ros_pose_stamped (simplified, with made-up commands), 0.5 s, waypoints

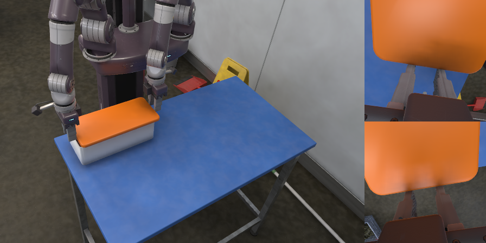R 302 -416 145, 1 -1 -100, 100 1 1, 32. L 300 -70 141, 0 2 -100, -100 -1 0, 31. Base. Camera 1143 -610 1016, -56 46 -69, 55 83 11
right_pose: {position: {x: 0.3015, y: -0.4159, z: 0.1453}, orientation: {x: 0.704, y: 0.710, z: -0.003, w: 0.008}}
right_gripper: {position: 0.0317}
left_pose: {position: {x: 0.3003, y: -0.0703, z: 0.1414}, orientation: {x: -0.709, y: 0.705, z: 0.009, w: 0.007}}
left_gripper: {position: 0.0308}
base: {forward: 0.0000, left: 0.0000, turn_left: 0.000}

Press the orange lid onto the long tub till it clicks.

right_pose: {position: {x: 0.2787, y: -0.4095, z: 0.1394}, orientation: {x: 0.706, y: 0.708, z: 0.000, w: -0.005}}
right_gripper: {position: 0.0316}
left_pose: {position: {x: 0.2822, y: -0.0765, z: 0.1381}, orientation: {x: -0.707, y: 0.707, z: 0.001, w: 0.000}}
base: {forward: 0.0001, left: 0.0000, turn_left: 0.000}
